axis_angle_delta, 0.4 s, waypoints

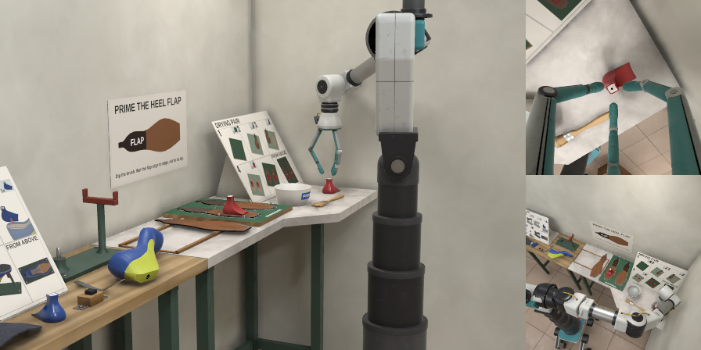R 243 -769 77, 0 0 -100, -99 -14 0, 35, tips 0 -24 199, 21 12 199, -21 12 200. Base. Camera -24 1996 543, 18 -97 -17, -98 -18 -1

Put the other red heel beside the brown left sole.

position: 0.1 0.0 -3.3; rotation: 0.01 0.01 -1.00 2.0; gripper: 3.5; thumb: 0.0 0.0 0.0; index: 0.0 0.0 0.0; middle: 0.0 -0.1 0.0
base: 0.0 0.0 0.0
